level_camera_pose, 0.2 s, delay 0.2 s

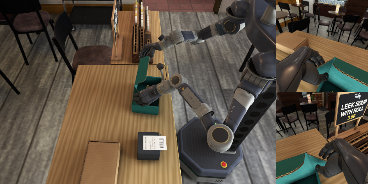R 36 859 984, -45 78 -44, -70 0 71, 26, tips 15 26 124, 21 67 125, 4 67 125, -13 68 122, -27 70 109. L 8 860 718, -40 75 53, 80 0 60, 26, tips 15 -26 125, 21 -67 125, 4 -67 125, -12 -68 122, -28 -69 109. Base. Camera 1843, 0 76 65, 100 0 0
R509715496455578456430500571026t500500500i500500500m500500500r500500500l500500500 L502715429460575553580500560026t500500500i500500500m500500500r500500500l500500500 B500500500

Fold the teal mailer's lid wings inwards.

R509715496455578456430500572021t500504500i500496500m500497500r500496500l500497500 L502715430460575553580500561021t500495500i500503500m500503500r500503500l500504500
